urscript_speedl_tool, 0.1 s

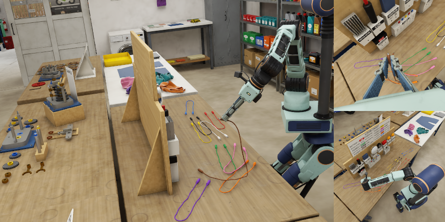R 203 561 1405, -61 76 22, 34 0 94, 10. Base. Camera 855, -3 34 94, 100 10 0

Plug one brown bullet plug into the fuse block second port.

speedl(in_tool([0.168, -0.032, -0.168, 0.20, 0.21, -0.20]), a=5)
rq_move(255)
set_base([0.000, 0.000, 0.00])
